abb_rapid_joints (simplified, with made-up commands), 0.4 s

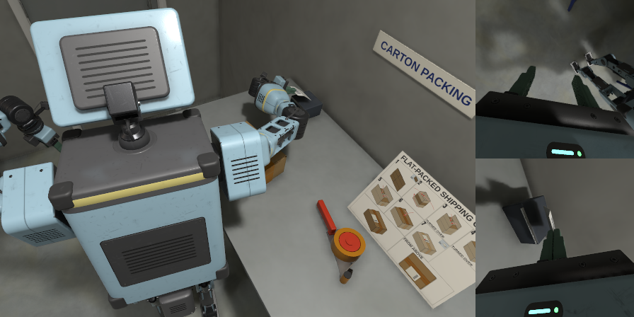R joints 70 56 -69 68 8 -86 9, 536 -680 161, 17 -91 -38, 7 -37 93, 0. L joints 114 74 -98 127 94 -80 8, 372 309 228, 15 -14 -98, -70 -71 0, 70. Torso joints 505. Base. Camera -531 -71 1066, 62 -20 -76, -29 -96 2
T_ROB_R: MoveAbsJ [70.0,56.5,-68.7,68.4,8.0,-85.5,9.3], v10, fine, tool0;
T_ROB_R: g_MoveTo 0.0;
T_ROB_L: MoveAbsJ [114.1,74.3,-98.4,127.1,93.9,-79.8,8.0], v10, fine, tool0;
T_ROB_L: g_MoveTo 69.9;
Set_torso [505.3];
Set_base [0.0,0.0,0.0];

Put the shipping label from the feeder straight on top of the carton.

T_ROB_R: MoveAbsJ [70.1,59.7,-68.1,76.8,12.9,-85.3,1.7], v100, fine, tool0;
T_ROB_L: MoveAbsJ [113.4,69.0,-98.2,128.0,92.7,-80.3,19.5], v80, fine, tool0;
T_ROB_L: g_MoveTo 24.4;
Set_base [0.1,0.0,0.0];
